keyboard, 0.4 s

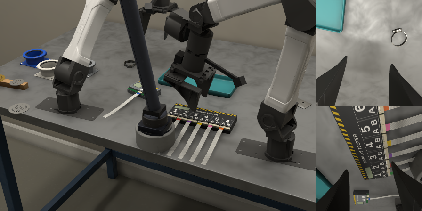R 98 584 1023, -20 97 14, -44 4 -90, 75. L -25 533 1384, -6 100 -2, -91 -4 41, 75. Camera 647, -1 50 86, 100 2 0

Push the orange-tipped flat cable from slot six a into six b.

R> a2 f2 s3 q1
